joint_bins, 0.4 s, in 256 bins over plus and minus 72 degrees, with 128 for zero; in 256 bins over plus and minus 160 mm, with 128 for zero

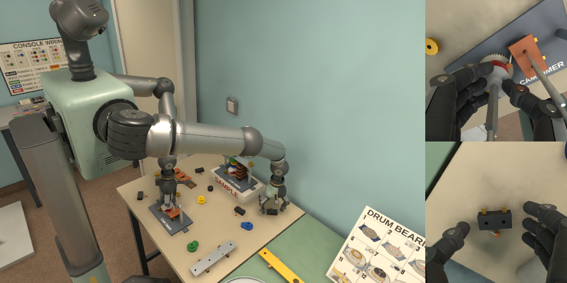R joints 76 22 -124 43 -52 17 -14, 634 -314 38, 0 0 -100, -71 70 0, 68, tips 0 -44 145, 23 42 146, 0 42 147, -23 42 146. L joints 79 -3 -126 109 -62 -18 -108, 275 -4 68, -3 6 -100, -63 -78 -2, 18, tips 0 17 144, 23 -12 146, 0 -19 147, -23 -13 146. Torso joints 938. Base. Camera -138 -809 939, 54 65 -53, 77 -64 0

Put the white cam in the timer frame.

124 124 127 120 130 131 127 106 128 132 128 128 125 128 128 125 128 128 124 128 129 128 129 130 127 129 130 44 128 132 129 128 126 128 128 125 128 128 126 128 128 128 128 128
